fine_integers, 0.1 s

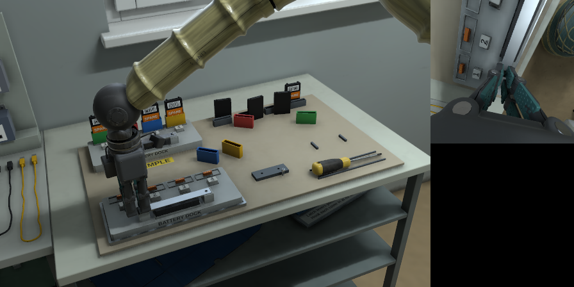R 736 199 76, -1 0 -100, -96 27 1, 8. Base. Camera 71 503 667, 66 -52 -54, -64 -76 -5
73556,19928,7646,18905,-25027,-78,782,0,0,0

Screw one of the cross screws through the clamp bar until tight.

73567,19934,7623,18904,-25026,-81,1800,4,0,-1
